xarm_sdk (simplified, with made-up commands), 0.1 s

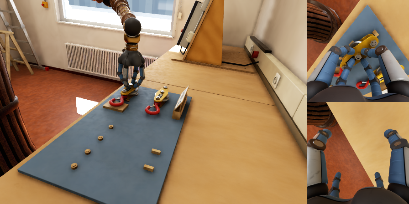R 353 -670 1252, 1 -1 -100, 17 -99 1, 195, tips 0 -110 179, 109 0 179, 0 109 179, -109 0 179. L 546 292 1030, 0 0 -100, 18 98 0, 34, tips 0 27 179, 27 0 179, 0 -27 179, -27 0 179. Base. Camera 771 -603 1416, -9 88 -47, 99 15 8
right.set_servo_cartesian([352.7, -669.6, 1252.4, 179.5, -0.4, 9.9])
right.set_gripper_position(850)
right.move_thumb(0.0, -109.6, 178.9)
right.move_index(109.4, 0.0, 179.0)
right.move_middle(0.0, 109.4, 179.0)
right.move_ring(-109.4, 0.0, 179.0)
left.set_servo_cartesian([546.1, 292.0, 1030.4, 179.9, -0.1, 169.4])
left.set_gripper_position(149)
left.move_thumb(0.0, 27.0, 178.8)
left.move_index(26.9, 0.4, 178.8)
left.move_middle(0.1, -26.9, 179.0)
left.move_ring(-26.8, 0.1, 178.9)
base.move(0.0, 0.0, 0.0)

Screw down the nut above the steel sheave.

right.set_servo_cartesian([352.8, -669.4, 1252.4, 179.5, -0.4, 9.9])
left.set_servo_cartesian([547.2, 292.2, 1030.7, 179.9, -0.2, 169.4])
left.set_gripper_position(107)
left.move_thumb(0.0, 22.0, 178.8)
left.move_index(21.9, 0.4, 178.8)
left.move_middle(0.1, -21.9, 179.0)
left.move_ring(-21.8, 0.1, 178.9)
base.move(0.1, 0.1, 0.0)
